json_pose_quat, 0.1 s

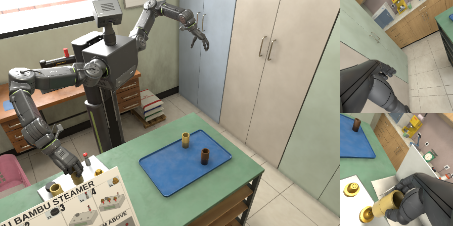R 324 -634 199, 0 0 -100, 100 0 0, 29, tips 13 18 104, 20 60 105, 4 59 105, -9 35 47, -18 35 42. L 413 389 296, 0 0 -100, -100 0 0, 81, tips 13 10 103, 18 -89 104, 3 -90 105, -11 -90 102, -24 -88 86. Base. Camera 915 -991 929, -36 70 -62, 89 45 -2
{"right": {"position": [0.324, -0.634, 0.199], "rotation": [0.001, 0.708, 0.707, 0.001], "gripper": 0.029, "thumb": [0.013, 0.018, 0.104], "index": [0.020, 0.060, 0.105], "middle": [0.004, 0.059, 0.105], "ring": [-0.009, 0.035, 0.047], "little": [-0.018, 0.035, 0.042]}, "left": {"position": [0.413, 0.389, 0.296], "rotation": [0.001, 0.707, -0.707, 0.000], "gripper": 0.081, "thumb": [0.013, 0.010, 0.103], "index": [0.018, -0.089, 0.104], "middle": [0.003, -0.090, 0.105], "ring": [-0.011, -0.090, 0.102], "little": [-0.024, -0.088, 0.086]}, "base": [0.000, 0.000, 0.000]}

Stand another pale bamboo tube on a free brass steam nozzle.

{"right": {"position": [0.321, -0.632, 0.191], "rotation": [0.001, 0.708, 0.706, 0.000], "gripper": 0.014, "thumb": [0.016, 0.049, 0.092], "index": [0.018, 0.042, 0.100], "middle": [0.004, 0.044, 0.099], "ring": [-0.009, 0.036, 0.047]}}
